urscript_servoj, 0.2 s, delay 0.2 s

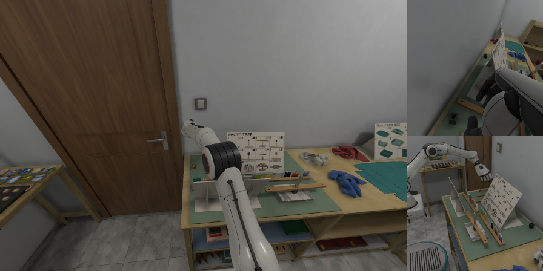R joints -14 45 66 -68 78 106, 833 33 158, 36 0 -93, 3 -100 1, 23, tips 24 36 154, 24 98 156, 9 62 105, -14 57 94, -30 55 84. Torso joints 527. Base. Camera 32 149 775, 84 -8 -53, -9 -100 0
servoj([-0.2464, 0.7776, 1.1529, -1.1878, 1.3656, 1.8469])
rq_move(212)
set_thumb([0.024, 0.036, 0.154])
set_index([0.024, 0.098, 0.156])
set_middle([0.009, 0.062, 0.105])
set_ring([-0.014, 0.057, 0.094])
set_little([-0.030, 0.055, 0.084])
set_torso([0.527])
set_base([0.000, 0.000, 0.0000])

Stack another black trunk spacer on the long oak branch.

servoj([-0.2331, 0.8939, 1.1563, -1.1904, 1.2387, 1.9839])
set_index([0.024, 0.097, 0.156])
set_ring([-0.014, 0.058, 0.093])
set_little([-0.030, 0.055, 0.085])
set_base([0.000, 0.000, 0.0002])
